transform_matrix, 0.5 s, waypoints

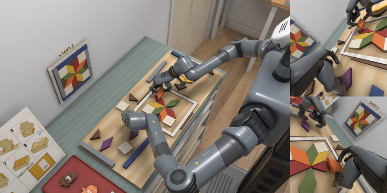R 532 -27 71, 1 0 -100, 89 45 1, 17, tips 17 23 108, 26 68 110, 6 44 64, -14 42 57. L 550 221 55, 0 -1 -100, -78 63 -1, 25, tips 17 -17 107, 27 -75 109, 6 -44 75, -13 -40 67. Camera 133 831 1181, 31 -55 -77, -86 -50 1
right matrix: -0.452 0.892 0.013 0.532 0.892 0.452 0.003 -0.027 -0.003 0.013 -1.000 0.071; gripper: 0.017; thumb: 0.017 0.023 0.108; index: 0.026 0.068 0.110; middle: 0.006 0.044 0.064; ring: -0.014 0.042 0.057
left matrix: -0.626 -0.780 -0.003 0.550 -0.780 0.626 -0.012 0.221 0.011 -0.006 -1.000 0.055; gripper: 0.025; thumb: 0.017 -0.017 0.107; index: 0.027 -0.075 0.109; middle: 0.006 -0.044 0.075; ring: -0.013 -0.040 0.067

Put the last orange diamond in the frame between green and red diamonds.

right matrix: -0.520 0.854 0.008 0.492 0.854 0.520 0.004 -0.027 -0.001 0.009 -1.000 0.057; gripper: 0.002; thumb: 0.018 0.031 0.105; index: 0.025 0.061 0.106; middle: 0.006 0.045 0.064; ring: -0.013 0.042 0.057
left matrix: -0.134 -0.991 -0.007 0.636 -0.991 0.134 0.001 0.306 0.000 0.007 -1.000 0.053; gripper: 0.026; index: 0.027 -0.076 0.109; middle: 0.006 -0.043 0.075; ring: -0.013 -0.040 0.066
